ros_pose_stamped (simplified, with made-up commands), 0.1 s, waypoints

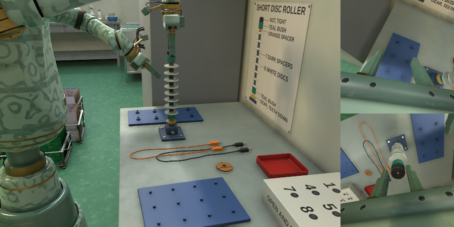R 519 43 328, 2 -1 -100, 21 98 0, 37. L 514 256 195, 72 2 -69, 3 -100 1, 63. Base. Camera 211 -945 501, 27 89 -37, 96 -29 0
right_pose: {position: {x: 0.5190, y: 0.0427, z: 0.3277}, orientation: {x: 0.107, y: 0.994, z: -0.002, w: 0.009}}
right_gripper: {position: 0.0375}
left_pose: {position: {x: 0.5139, y: 0.2559, z: 0.1949}, orientation: {x: -0.920, y: -0.014, z: -0.392, w: 0.003}}
left_gripper: {position: 0.0629}
base: {forward: 0.0000, left: 0.0000, turn_left: 0.000}

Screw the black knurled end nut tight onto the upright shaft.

right_pose: {position: {x: 0.5195, y: 0.0430, z: 0.3274}, orientation: {x: -0.016, y: 1.000, z: -0.002, w: 0.007}}
left_pose: {position: {x: 0.5138, y: 0.2556, z: 0.1953}, orientation: {x: -0.920, y: -0.014, z: -0.392, w: 0.003}}
